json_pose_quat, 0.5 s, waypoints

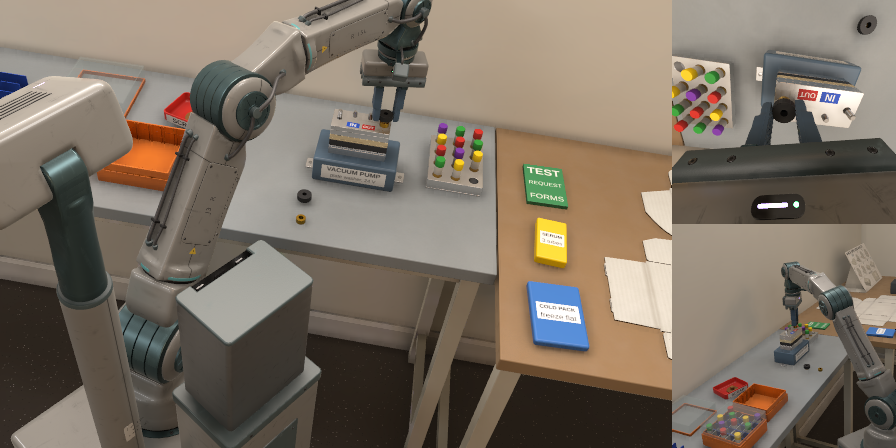R 81 -554 149, 0 1 -100, 68 73 0, 25. Base. Camera -530 354 931, 43 -56 -70, -73 -67 9
{"arm": {"position": [0.081, -0.554, 0.149], "rotation": [0.002, -0.367, -0.930, -0.002], "gripper": 0.025}, "base": [0.000, 0.000, 0.000]}

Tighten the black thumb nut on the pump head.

{"arm": {"rotation": [0.003, -0.316, -0.949, -0.003], "gripper": 0.041}}
